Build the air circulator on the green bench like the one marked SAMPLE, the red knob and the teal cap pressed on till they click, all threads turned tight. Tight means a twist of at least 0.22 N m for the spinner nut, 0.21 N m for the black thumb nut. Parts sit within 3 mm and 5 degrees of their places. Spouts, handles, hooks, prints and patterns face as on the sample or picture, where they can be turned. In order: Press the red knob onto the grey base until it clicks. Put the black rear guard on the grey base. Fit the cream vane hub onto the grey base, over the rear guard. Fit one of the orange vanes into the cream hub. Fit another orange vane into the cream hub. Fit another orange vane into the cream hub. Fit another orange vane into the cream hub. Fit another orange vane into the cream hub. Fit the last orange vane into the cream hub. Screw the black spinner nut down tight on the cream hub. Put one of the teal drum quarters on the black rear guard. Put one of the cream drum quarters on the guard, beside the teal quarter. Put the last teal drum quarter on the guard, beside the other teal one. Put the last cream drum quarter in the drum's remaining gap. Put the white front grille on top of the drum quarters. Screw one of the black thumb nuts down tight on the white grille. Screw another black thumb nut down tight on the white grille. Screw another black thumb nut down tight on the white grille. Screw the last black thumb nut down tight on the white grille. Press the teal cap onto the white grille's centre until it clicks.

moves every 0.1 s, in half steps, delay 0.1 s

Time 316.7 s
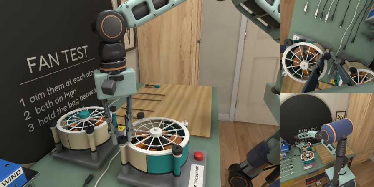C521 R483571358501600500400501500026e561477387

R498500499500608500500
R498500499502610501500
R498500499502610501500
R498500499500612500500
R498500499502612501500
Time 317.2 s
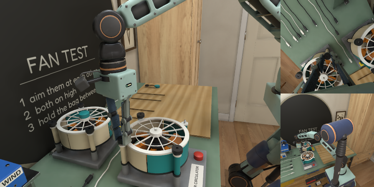C521 R483571358500600500450500587026e563476381

R498500499502608501500
R498500499502610501500e510500468
R498500499502610501500
R497500501502610501500
R497500501502612501500
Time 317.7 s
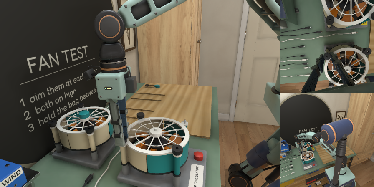C521 R483571358500600499551501586026e565476374

R497500501503612499500
R497500501501610498500
R497500501501610498500
R499500502503610499500
R499500502503610499500
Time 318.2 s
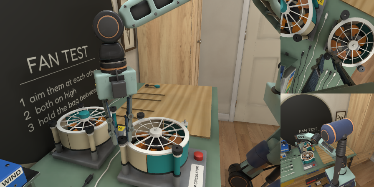C521 R483571358500600499600500509026e567477368

R499500502501612498500
R499500502500612500500
R499500502501610498500
R499500502501612498500
R500500500500604500500e505514473
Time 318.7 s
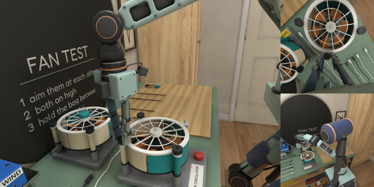C521 R483571358500600500557500418026e568480362

R500500500500582500500
R500500500500554500500
R500500500500528500500
hold
hold
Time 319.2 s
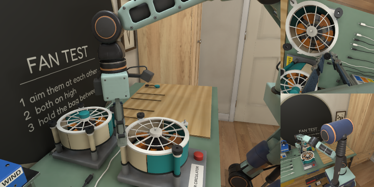C521 R483571358500600499515499401026e569482359

R500500500500500500512
hold
hold
hold
R500500500500496500500
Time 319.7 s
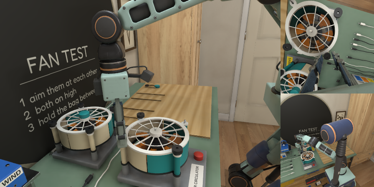C521 R483571358500600499515499401039e569482359

R500500500500482500500
R499500502500462500500
R500500500500432500500
R500500500500404500500
R500500500500394500500
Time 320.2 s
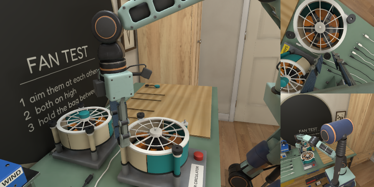C521 R483571358500600500568500427039e568480362

R500500500500388500500
R500500500500388500500
R500500500500390500500
R500500500500390500500
R500500500498388499500
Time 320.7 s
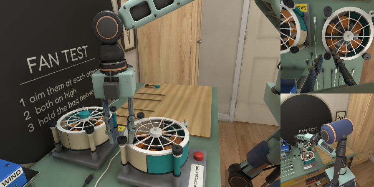C521 R483571358500600500599500514039e567478368

R500500500498390499500
R500500500500388500500
R500500500500388500500
R500500500500390500500
R500500500500390500500
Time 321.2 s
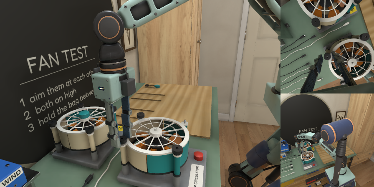C521 R483571358500600500536500593039e565476375

R500500500500392500500e497498517
R500500500498388499500
R500500500498390499500
R499500502500390500500
R500500500500388500500
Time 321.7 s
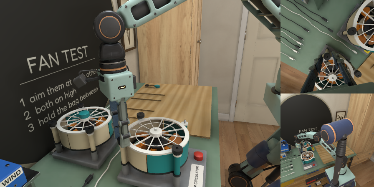C521 R483571358500600500437500578039e563476381

R501500498500388500500
R500500500500390500500
R500500500500392500500
R500500500500398500500
R500500500500418500500
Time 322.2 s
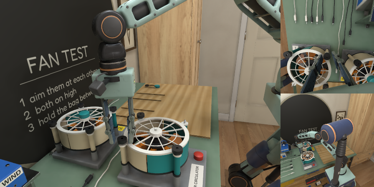C521 R483571358500600501402500478039e562477387

R500500500500444500461
R500502500500472500500
hold
hold
hold
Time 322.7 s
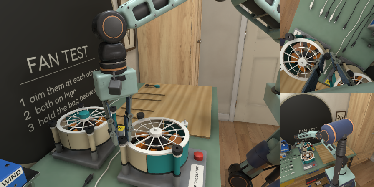C521 R483571358500600501408500460025e561477389

hold
hold
hold
R500500500500518500500
R500500500500542500500
R500500500500570500500
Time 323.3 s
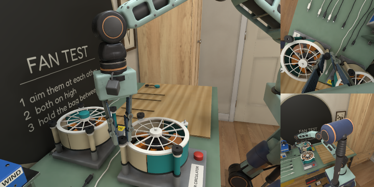C521 R483571358500600501402500481025e561477388

R498500499500594500500
R498500499500608500500
R498500499500610500500
R498500499500610500500
R498500499500610500500
